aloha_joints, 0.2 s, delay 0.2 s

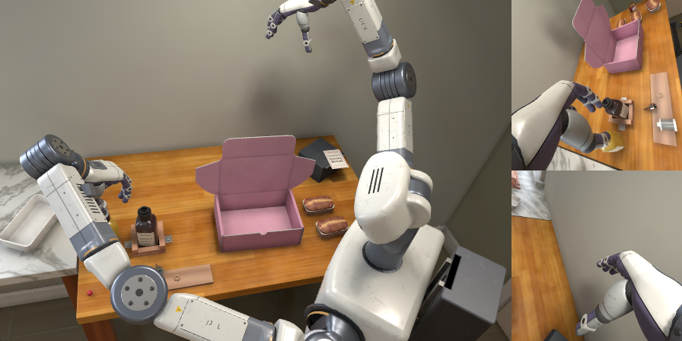R joints 141 51 -86 68 -87 108 -161, 495 -380 1355, 0 0 -100, 100 0 0, 96, tips 15 -12 123, 21 106 124, 4 106 125, -13 107 122, -28 104 102. L joints 102 21 -74 39 118 -103 -72, 641 155 1106, 1 1 -100, 20 98 1, 43, tips 15 -17 124, 24 -75 126, 6 -76 125, -10 -40 66, -21 -39 60. Torso joints 612. Base. Camera 60 585 1900, 32 -64 -70, -85 -52 9
[1.783, 0.361, -1.283, 0.684, 2.061, -1.805, -1.254, 0.45, 0.015, -0.017, 0.124, 0.024, -0.075, 0.126, 0.006, -0.076, 0.125, -0.010, -0.040, 0.066, -0.021, -0.039, 0.060, 2.465, 0.882, -1.495, 1.194, -1.519, 1.878, -2.815, 1.00, 0.015, -0.012, 0.123, 0.021, 0.106, 0.124, 0.004, 0.106, 0.125, -0.013, 0.107, 0.122, -0.028, 0.104, 0.102, 0.612, 0.000, 0.000, 0.000]

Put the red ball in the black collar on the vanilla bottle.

[1.769, 0.518, -1.322, 0.653, 2.054, -1.816, -1.329, 0.45, 0.015, -0.017, 0.125, 0.024, -0.075, 0.126, 0.007, -0.076, 0.125, -0.010, -0.040, 0.066, -0.021, -0.039, 0.060, 2.464, 0.881, -1.495, 1.194, -1.519, 1.877, -2.815, 1.00, 0.015, -0.012, 0.123, 0.021, 0.106, 0.124, 0.004, 0.106, 0.125, -0.013, 0.107, 0.122, -0.028, 0.104, 0.102, 0.612, 0.000, 0.000, 0.000]
